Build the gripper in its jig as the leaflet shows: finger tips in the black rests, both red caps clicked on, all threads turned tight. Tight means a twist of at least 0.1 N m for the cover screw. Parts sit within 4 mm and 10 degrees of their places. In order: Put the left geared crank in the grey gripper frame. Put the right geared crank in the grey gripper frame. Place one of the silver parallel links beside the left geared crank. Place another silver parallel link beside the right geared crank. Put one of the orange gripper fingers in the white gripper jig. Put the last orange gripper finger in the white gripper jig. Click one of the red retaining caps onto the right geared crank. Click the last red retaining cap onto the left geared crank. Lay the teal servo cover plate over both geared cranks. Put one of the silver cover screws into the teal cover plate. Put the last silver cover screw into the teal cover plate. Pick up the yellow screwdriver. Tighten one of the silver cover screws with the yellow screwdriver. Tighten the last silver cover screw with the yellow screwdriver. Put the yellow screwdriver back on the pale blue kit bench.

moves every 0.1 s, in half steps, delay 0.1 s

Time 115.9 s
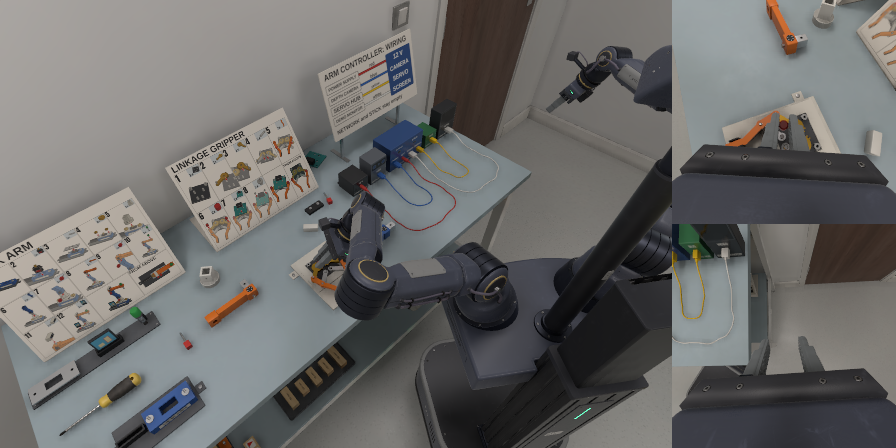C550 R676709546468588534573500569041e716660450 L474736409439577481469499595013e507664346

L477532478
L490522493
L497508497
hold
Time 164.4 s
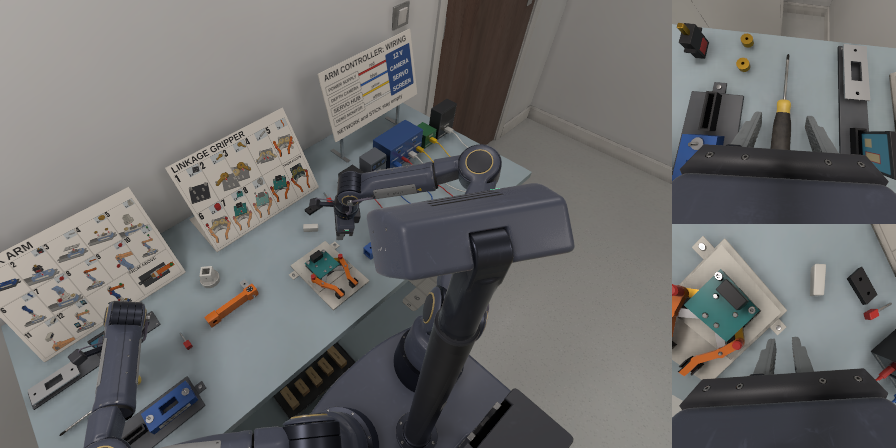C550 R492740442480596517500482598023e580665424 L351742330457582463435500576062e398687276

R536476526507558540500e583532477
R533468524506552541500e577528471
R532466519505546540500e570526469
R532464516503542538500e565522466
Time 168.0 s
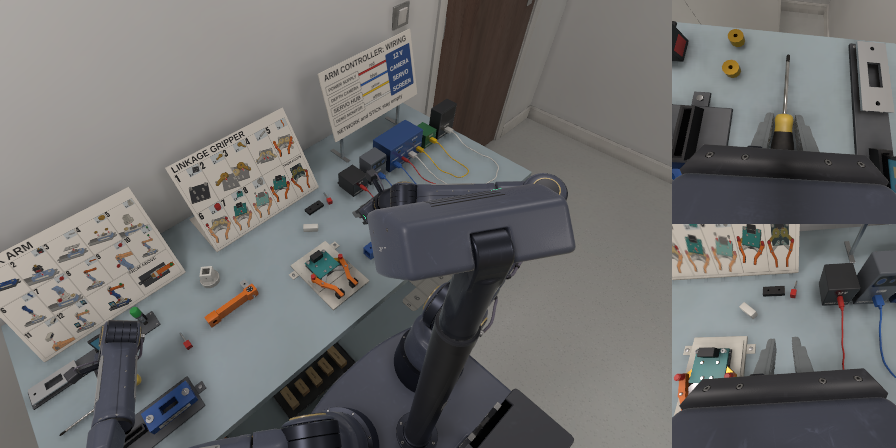C550 R507726451453572550572500569023e612675409 L345752324456582464436500577027e398692273

hold
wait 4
R490490493501492499500 L501488499
R476482484503484494532 L504476502
R464474476503476492500 L514460515504502499500
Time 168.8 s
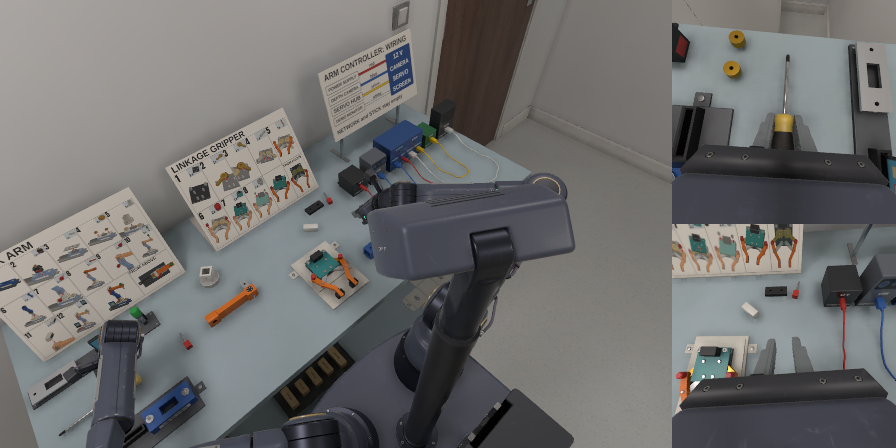C550 R505725451451572549570499572023e611675410 L345751324456582464436500577026e398692273

R456468471505472490500 L529448530510504499500
R453464468506468489500 L550446552517506498500e503482503
R450462468507466490500 L566452570521508496500e501488507
R450464468506464492500 L574460581523508495500e500492514
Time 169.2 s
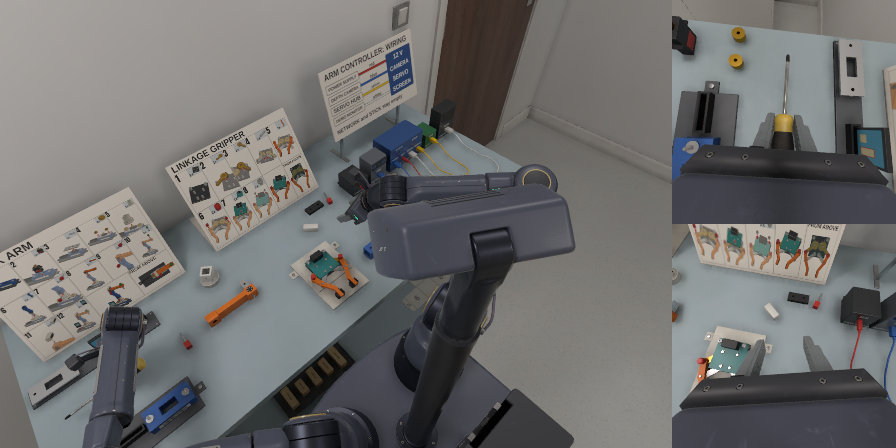C550 R496718445448575541553491584055e605671413 L352741332456585472439494579026e398687273

R450464468506464492500 L577462584524508494500e498496521
R451464466507464493500 L578466583524508494500e496500525
R451464466509464495500 L578468583523510492500e496500531
R451462466507464496500 L580466584523510492500e496500537
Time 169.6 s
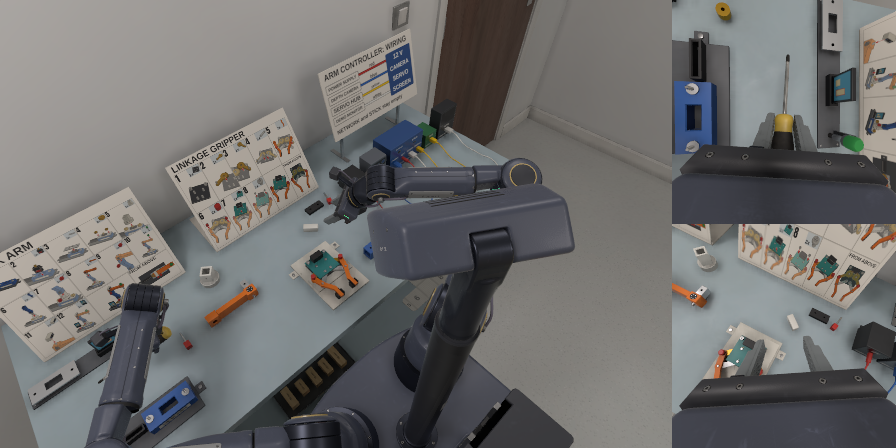C550 R485711438443576531529484594055e598670417 L368734350458590490443482580026e398686277

R450464468509464497500 L580466584524510491500e496504540
R451466469507464499500 L578468583523508489500
R453466468508464500500 L580468581522510488500
R454464469508464500500 L581466583522510488500
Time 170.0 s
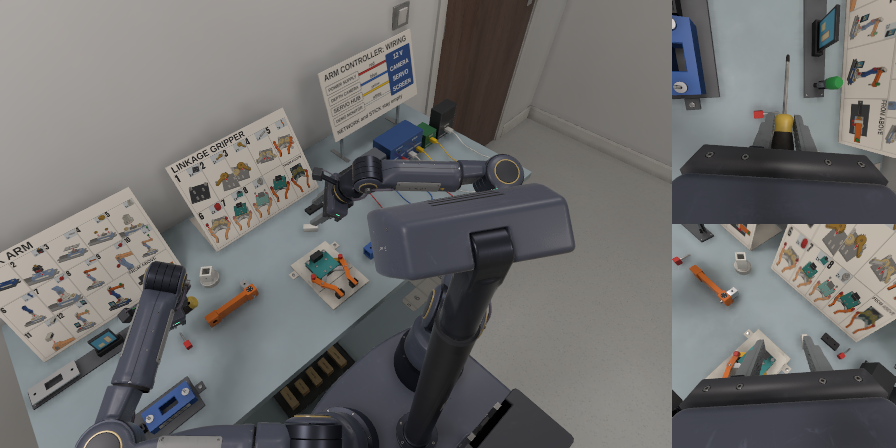C550 R474704432438576519503478598055e589671423 L385727367465593507447473580026e398686285

R453464468510464502500 L581464583522510488500e503502558
R454464469510464502500 L579464580520510486500e504508562
R454464469510464505500 L581464583519510485500e507506565
R456466468510464505500 L581466580519510485500e510502563
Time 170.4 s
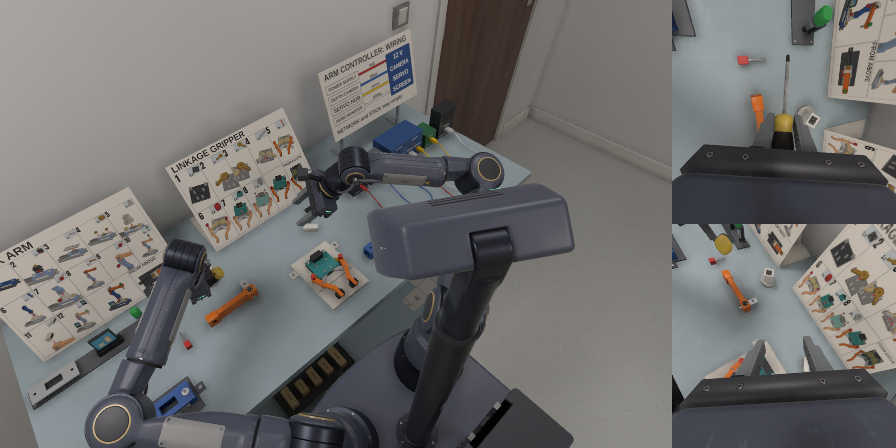C550 R464697426434575508478471593055e580672427 L401720385475594523450467580026e398686296

R457466469511466506500 L583464581519510485500e514500567
R463470472508470506500 L579466577516510485500e517504567
R467472476507474507500 L579466577515510483500e519504567
R469476479506480506500 L577468573513510485500e521504563
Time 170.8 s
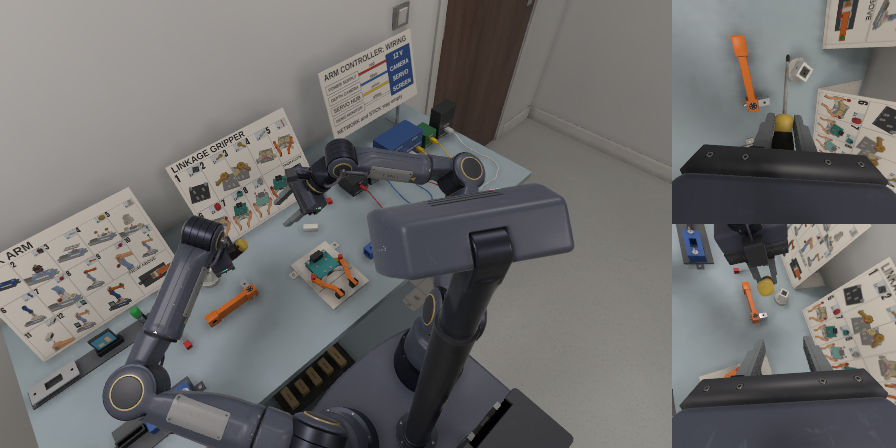C550 R456690420431572496458464583055e570675431 L418713402487593536451463579026e401686310

R475480482504488504500 L566470561512508486500
R485486487 L552474549510506490500
L537482536506504494500
R501498499500500500500 L521490519503502497500
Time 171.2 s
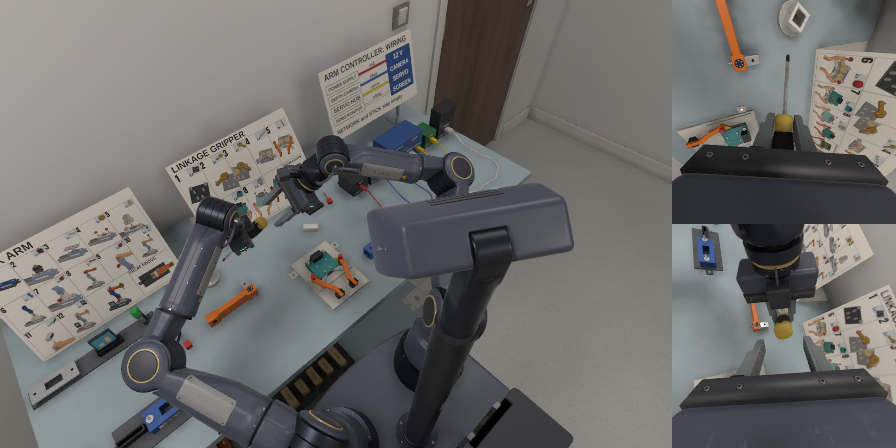C550 R451687417430571493453461579055e564675432 L431708415497590543452461579026e405686322

hold
L501496499
hold
R500502497
R486516497
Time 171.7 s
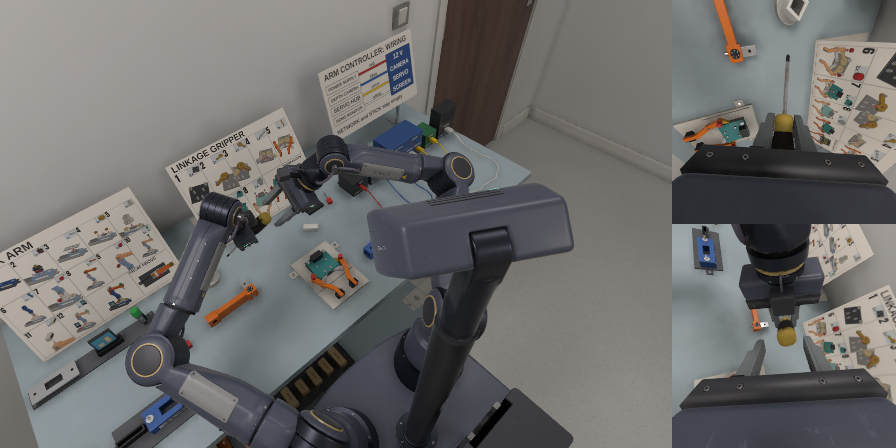C550 R451687417430571492453461579055e564675432 L433707416499590543452461579026e407685324

R472530496499498501500
R459540495
R458542493
R465536492
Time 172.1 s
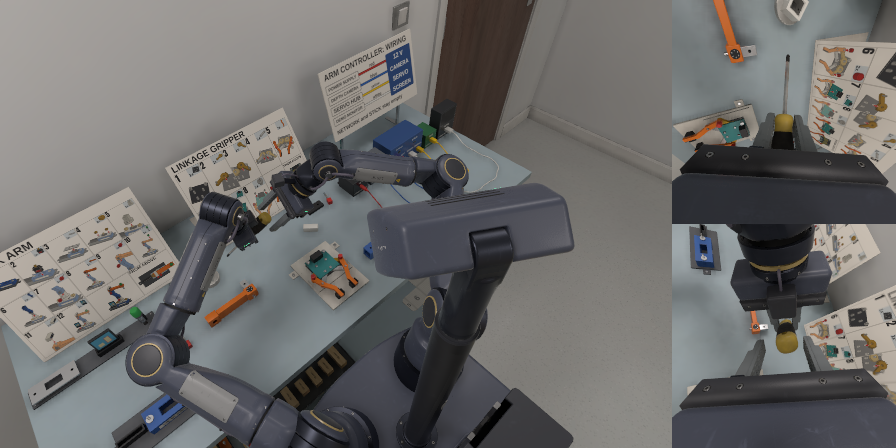C550 R446693417429570491452462579055e560678433 L433707416498590543452461579026e407685324

R476524495
R489512497
hold
hold
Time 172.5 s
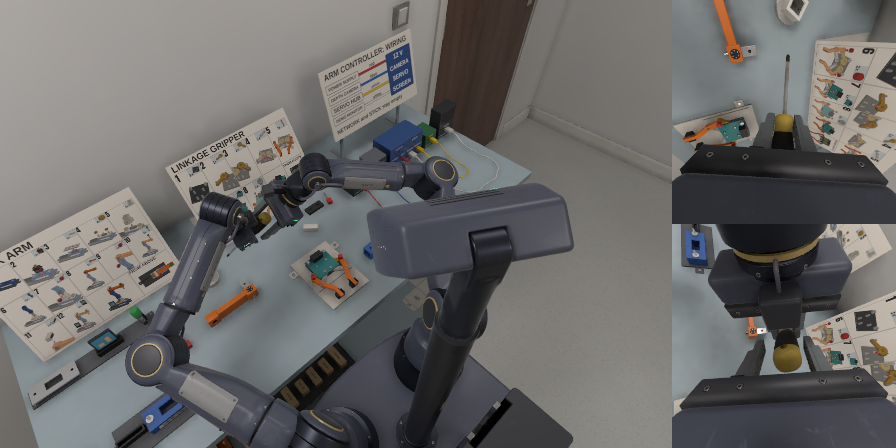C550 R440699416429570491452462579055e556680434 L433707416498590543452461579026e407685324

R501498499500500500460
R500498497500500500460
R500498497500500500460
R503498497500500500460
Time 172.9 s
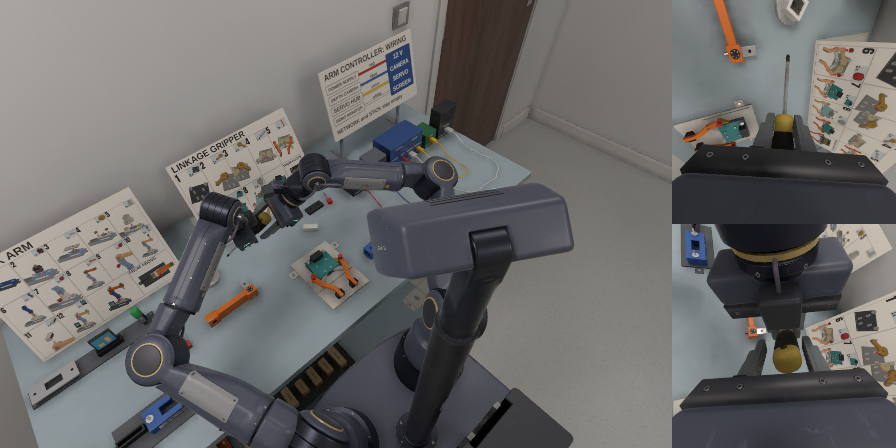C550 R440699416429570491452462579044e555680434 L433707416498590543452461579026e407685324

R503500494500500500463
R503500494
Re497510503
hold
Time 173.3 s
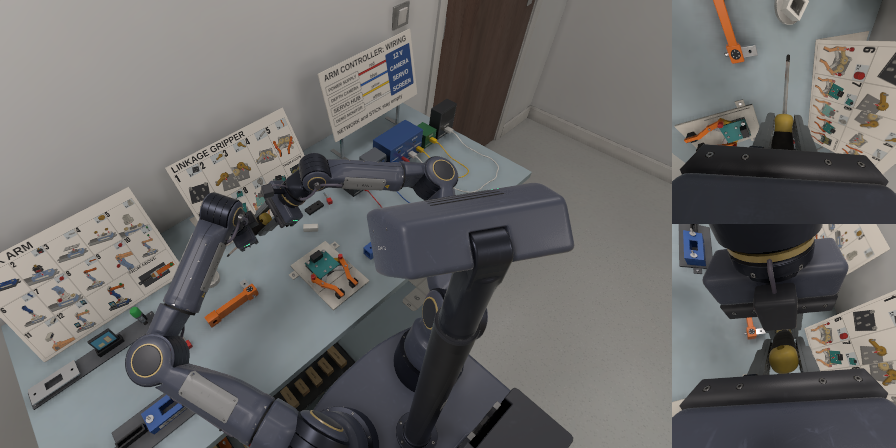C550 R440699416429570492453461579033e556680434 L433707416499590543453461579026e407685324

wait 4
L499498499500498500529
hold
hold
hold
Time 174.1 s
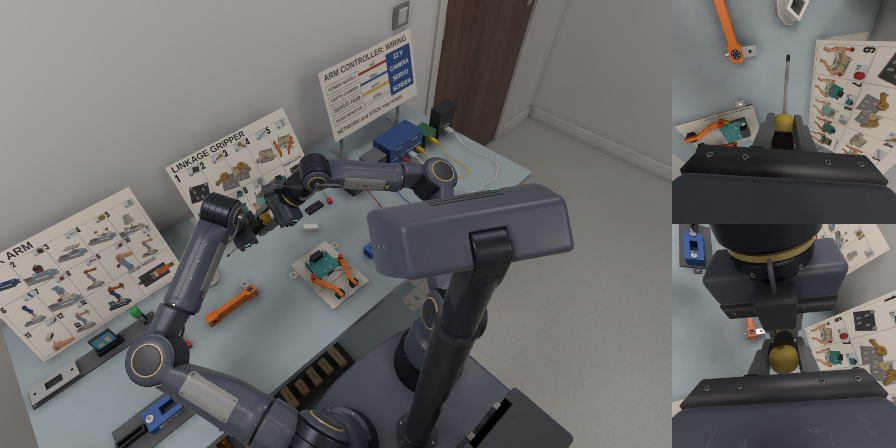C550 R440699416429570492453461579033e555681434 L433707416498590543453461579028e407685324

hold
hold
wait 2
L502488493
L502468484
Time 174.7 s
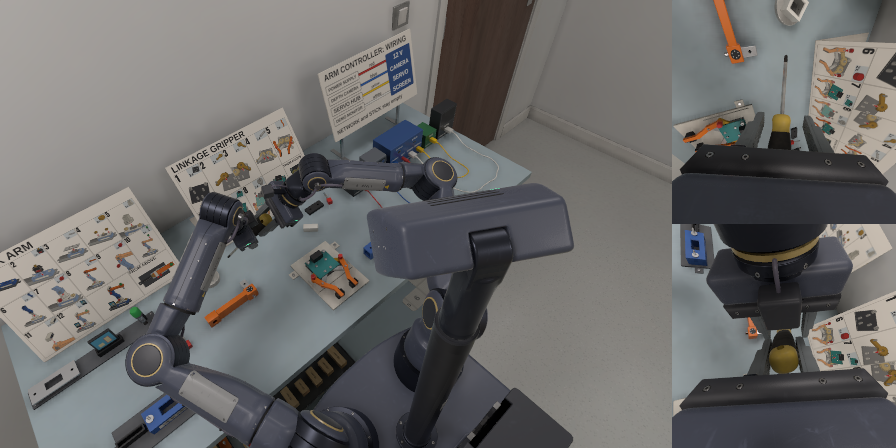C550 R440699416429570491452462579033e555681434 L433707416498590543452461579055e407685324

L499448473
L497438465e500474486
R504496499507494499500 L487442457
R511496506517484492500 L472460453
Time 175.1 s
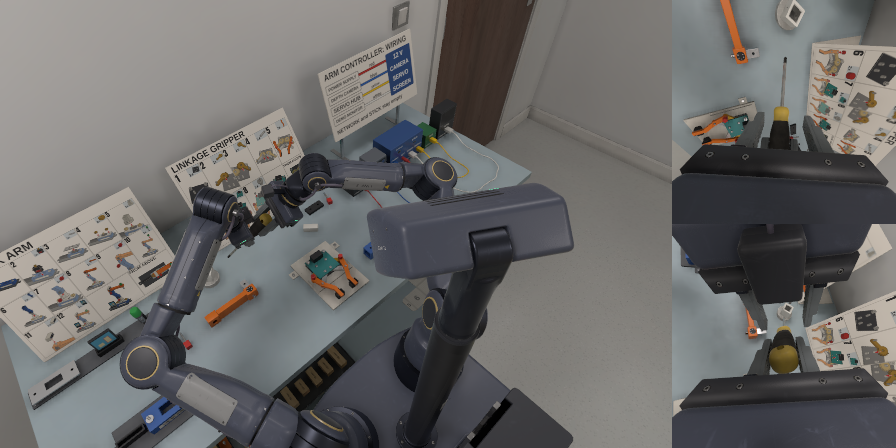C550 R440699416429570491452462579033e555681434 L432698412498590543452461579055e407680322

R519494512529472487500 L460480452
R528496515537462481500 L460492458
R535498516543456479500 L474498472
R542500521545448474500 L488498487
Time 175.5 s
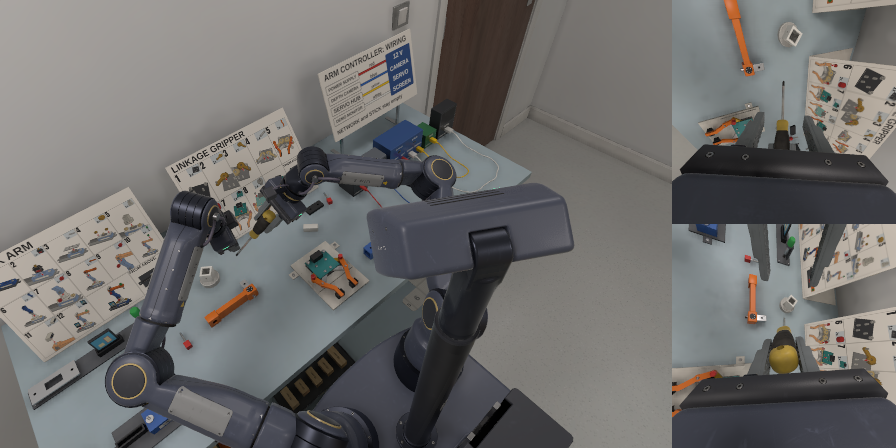C550 R444698418437578493436454561033e554678433 L425693403498590543452461579055e404679313

R548502521542444471500
R549502520538440473500 L501500499
R550502518535440473500
R555500517530436471500
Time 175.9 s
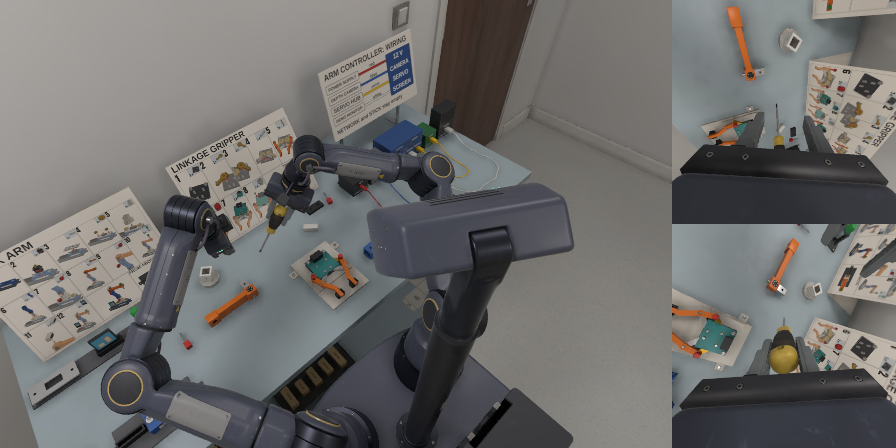C550 R453699423456590497411457516033e552674431 L423693401498590543452461579055e403679311

R555500514526436470500e486494497
R555504514522432471500e489494497
R555506511516432471500e497474489
R556504510514432471500e508454479
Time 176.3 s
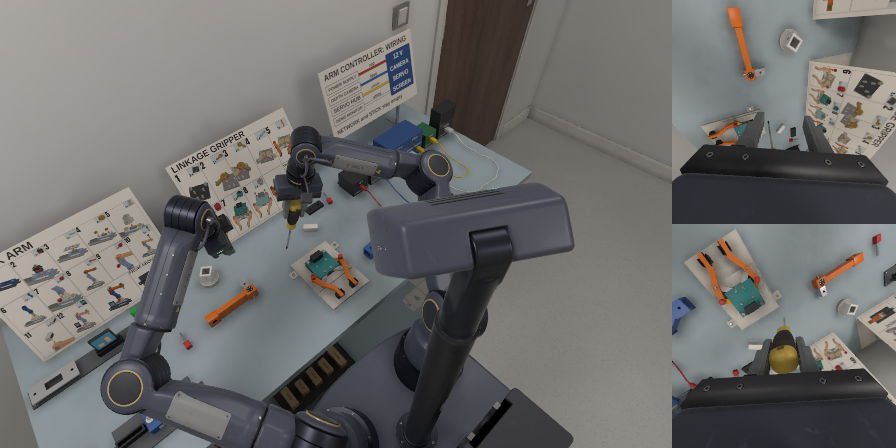C550 R464700427477597499409478465033e550672430 L423693401498590543452461579055e403679311

R555504509509436472500e512448475
R551510507505446476500e512456478
R541518508502462484500e515474486
R531526506e518494496
